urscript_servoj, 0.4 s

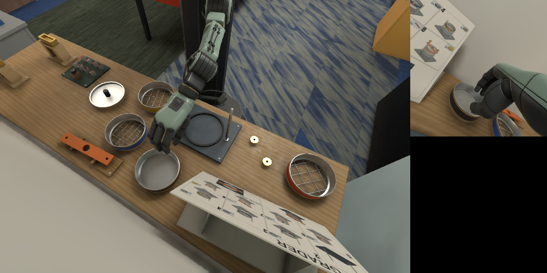R joints 24 -2 99 -34 -43 39, 566 -290 110, 27 -32 -91, 60 -69 42, 30, tips 20 31 148, 27 80 150, 5 80 150, -16 81 145. Torso joints 756. Base. Camera 868 -249 656, -48 12 -87, 23 97 0
servoj([0.4106, -0.0351, 1.7282, -0.5900, -0.7529, 0.6757])
rq_move(189)
set_thumb([0.020, 0.031, 0.148])
set_index([0.027, 0.080, 0.150])
set_middle([0.005, 0.080, 0.150])
set_ring([-0.016, 0.081, 0.145])
set_torso([0.756])
set_base([0.000, 0.000, 0.0000])

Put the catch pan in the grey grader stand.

servoj([0.3985, -0.0373, 1.6837, -0.6412, -0.7157, 0.7432])
rq_move(188)
set_index([0.027, 0.081, 0.150])
set_base([0.000, 0.000, -0.0002])
